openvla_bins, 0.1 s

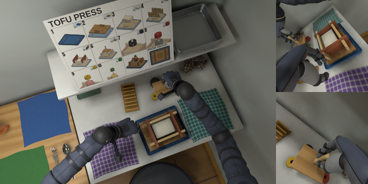R 146 -39 1092, -2 28 96, -34 -90 26, 5, tips 15 38 125, 24 56 125, 6 59 126, -10 43 56, -22 42 51. L -37 194 1005, -1 30 96, -90 42 -14, 26, tips 15 -27 124, 24 -67 126, 7 -67 125, -10 -40 66, -22 -39 59. Base. Camera 1180, 1 -30 -96

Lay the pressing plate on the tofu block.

128 136 121 128 129 126 0 128 128 128 128 128 128 128 128 128 128 128 128 128 128 128 128 128 128 128 128 128 67 128 128 128 128 128 128 128 128 128 128 128 128 128 128 128 128 128 128
